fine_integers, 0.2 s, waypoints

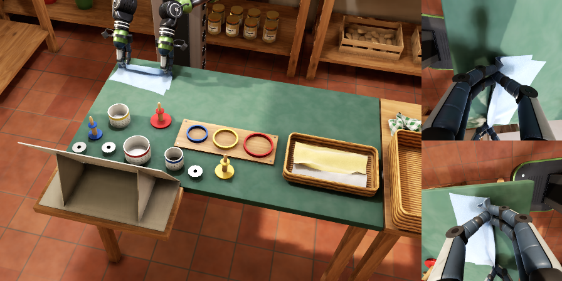R 364 -98 31, 12 0 -99, -99 -1 -12, 0, tips 0 -11 146, 12 2 146, -12 3 147. L 362 87 32, 12 0 -99, 99 1 12, 0, tips 0 9 145, 12 0 145, -12 -1 146. Base. Camera 1644 569 1187, -63 -14 -76, -24 97 1
36361,-9806,3134,-21688,21529,-1221,0,0,-1089,14632,1152,238,14562,-1151,271,14695,36170,8691,3177,21481,21652,1270,0,0,905,14480,1151,-40,14507,-1152,-59,14554,0,0,0

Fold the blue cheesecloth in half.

35970,-9839,2810,-21683,21531,-1220,0,0,-589,14133,1151,739,14363,-1152,672,14396,35805,8713,2841,21549,21713,1204,0,0,706,14181,1152,-739,14407,-1151,-758,14453,1,-36,-1
